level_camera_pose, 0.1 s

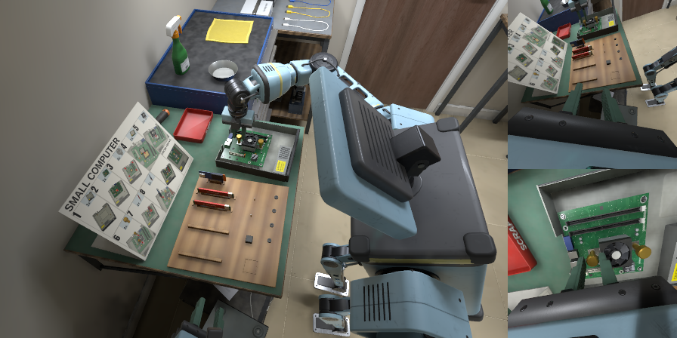R -54 834 763, -1 100 1, 98 1 -22, 26. L -90 664 114, 1 58 81, 82 46 -34, 36. Base. Camera 911, 0 81 59, 100 0 0
R486709441499600501598501478026 L477666278501558581582546466036 B500500500

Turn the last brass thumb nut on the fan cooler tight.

R486709441499600501598501481034
